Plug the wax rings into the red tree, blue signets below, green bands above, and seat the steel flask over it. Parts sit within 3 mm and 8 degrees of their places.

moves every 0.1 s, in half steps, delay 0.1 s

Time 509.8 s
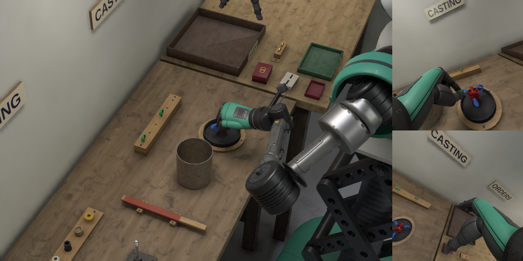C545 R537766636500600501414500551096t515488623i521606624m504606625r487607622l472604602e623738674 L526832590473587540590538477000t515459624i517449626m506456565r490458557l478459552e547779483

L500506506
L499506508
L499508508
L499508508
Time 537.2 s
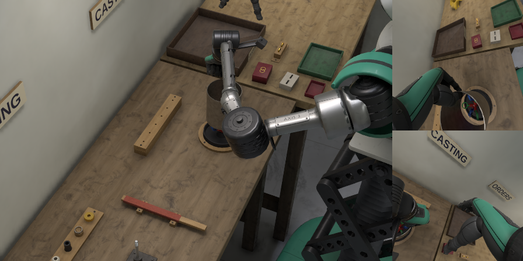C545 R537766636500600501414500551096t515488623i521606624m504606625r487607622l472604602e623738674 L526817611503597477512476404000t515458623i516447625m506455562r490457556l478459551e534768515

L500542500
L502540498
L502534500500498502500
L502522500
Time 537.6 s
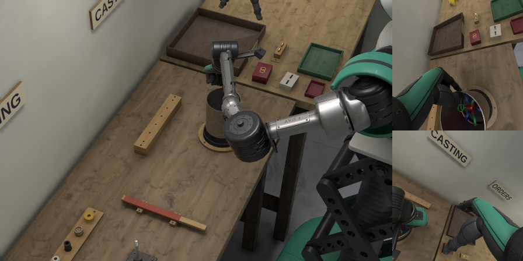C545 R537766636500600501414500551096t515488623i521606624m504606625r487607622l472604602e623738674 L526826611503597477512476404000t515458623i516447625m506455562r490457556l478459551e535772515

L500510500
L500500500
hold
hold
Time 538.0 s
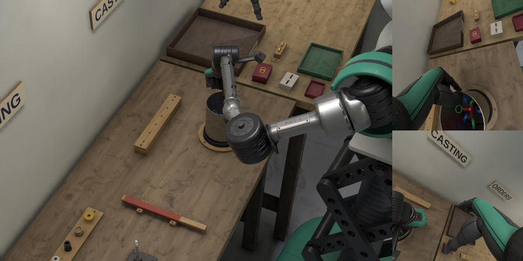C545 R537766636500600501414500551096t515488623i521606624m504606625r487607622l472604602e623738674 L526829611503597477513477404000t515458623i516447625m506455562r490457556l478459551e536773515

hold
L500498500
L500502500
L500506500
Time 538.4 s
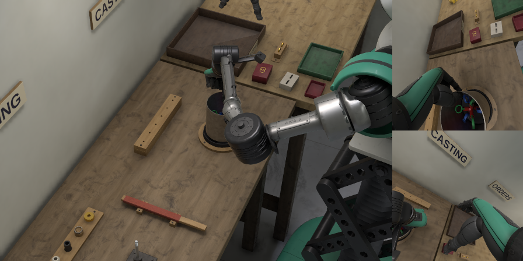C545 R537766636500600501414500551096t515488623i521606624m504606625r487607622l472604602e623738674 L526829611503597477513477404000t515458623i516447625m506455562r490457556l478459551e536773515

L500508500
L500510500
L502510500
L502508500
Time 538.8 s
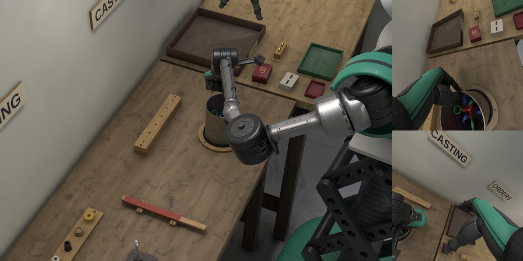C545 R537766636500600501414500551096t515488623i521606624m504606625r487607622l472604602e623738674 L526831612503597477513477404000t515458623i516447625m506455562r490457556l478459551e536774515

L500506500
L500506500
L502506500
hold
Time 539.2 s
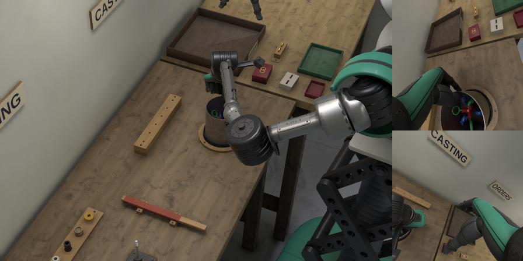C545 R537766636500600501414500551096t515488623i521606624m504606625r487607622l472604602e623738674 L526834612503597477513477404000t515458623i516447625m506455562r490457556l478459551e536775516

L500500500
hold
L500496500
hold
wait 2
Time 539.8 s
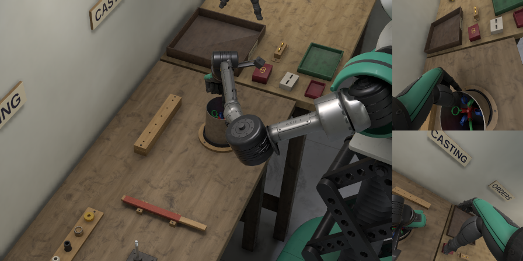C545 R537766636500600501414500551096t515488623i521606624m504606625r487607622l472604602e623738674 L526834612503597477513477404000t515458623i516447625m506455562r490457556l478459551e537775516

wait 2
L500498498t508463478i509538475
L500500496t504482492i504519491
Lt500501500i500499500
hold
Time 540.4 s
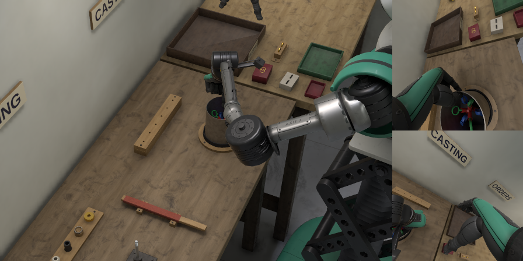C545 R537766636500600501414500551096t515488623i521606624m504606625r487607622l472604602e623738674 L526834611503597477513477404000t515458624i516447625m506455562r490457556l478459551e537775515

Lt500501500i500498500
L500496498t500501500i500499500
L500482500t500503500i499497500
L500464500t500508500i499494499m500501505r500502504l500500503
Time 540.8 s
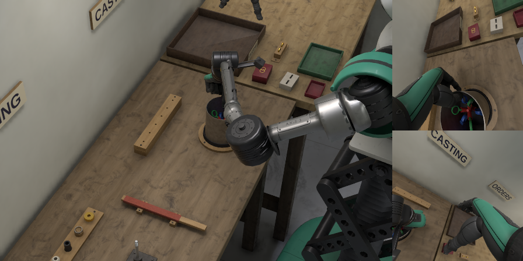C545 R537766636500600501414500551096t515488623i521606624m504606625r487607622l472604602e623738674 L526834611503597477513476404000t515460624i516443626m506455562r490457556l478459551e536775515

L502442500i499494499m500501504r500501504l500501503
L506428498i499496500m500501508r500502507l501502506
L521424489m500500504l500501503
L539426481m500499504r500500503l500500503
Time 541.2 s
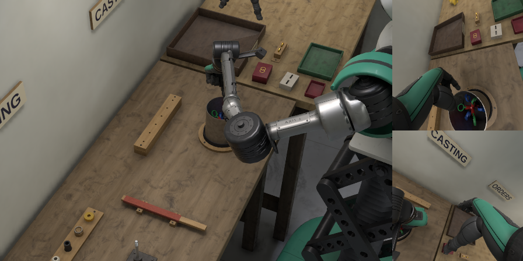C545 R537766636500600501414500551096t515488623i521606624m504606625r487607622l472604602e623738674 L526823611503597477513477404006t515467624i515438625m507456567r490459560l478460554e535772515

L556434474t500501501i500501500m500500502r500500502l500500502
L562442470m500500502r500500502
L554456474m500500502
L539470481498502498500r500500502l501500501
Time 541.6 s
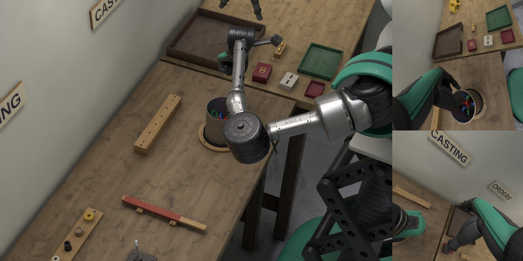C545 R537766636500600501414500551096t515488623i521606624m504606625r487607622l472604602e623738674 L536809606502597477513477404007t514469624i515438625m507456571r490459564l478460558e534768510

L521484491m500500502
hold
Ll500501501
L500500500500500500500
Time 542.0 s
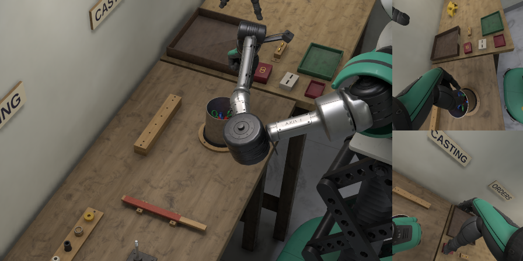C545 R537766636500600501414500551096t515488623i521606624m504606625r487607622l472604602e623738674 L542805604503597477512476404007t514469625i515438625m507456574r490459566l479460559e533767509

hold
hold
hold
hold
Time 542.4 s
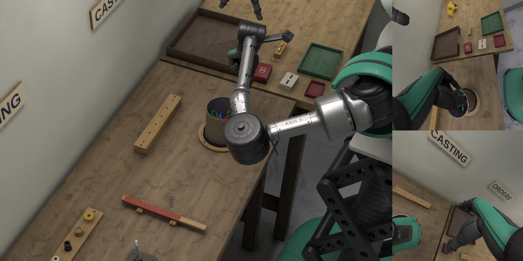C545 R537766636500600501414500551096t515488623i521606624m504606625r487607622l472604602e623738674 L542805604503597477512476404007t514469625i515438625m507456574r490459566l479461560e533767509

hold
hold
hold
hold
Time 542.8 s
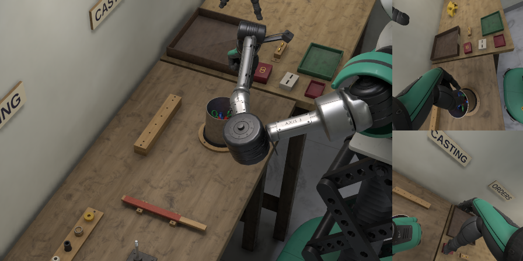C545 R537766636500600501414500551096t515488623i521606624m504606625r487607622l472604602e623738674 L542805604503597477512476404007t514469625i515438625m507456574r490459566l479461560e533767509

hold
